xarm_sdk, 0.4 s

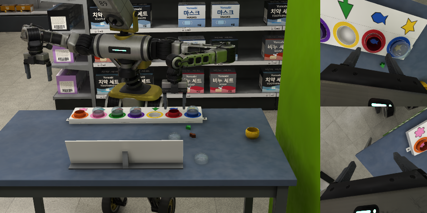R 330 -330 173, 1 0 -100, 4 100 0, 110. L 285 333 74, 2 0 -100, -28 96 -1, 72. Base. Camera 1926 822 779, -88 -30 -38, -31 95 -2
right.set_servo_cartesian([330.4, -329.7, 172.9, -179.9, 0.3, 177.5])
right.set_gripper_position(850)
left.set_servo_cartesian([284.8, 332.8, 74.0, -179.6, 0.9, -163.7])
left.set_gripper_position(555)
base.move(0.0, 0.0, 0.0)

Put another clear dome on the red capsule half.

right.set_servo_cartesian([330.4, -329.6, 172.6, -179.9, 0.3, 177.6])
left.set_servo_cartesian([366.1, 384.1, 78.8, -179.8, 8.0, -165.5])
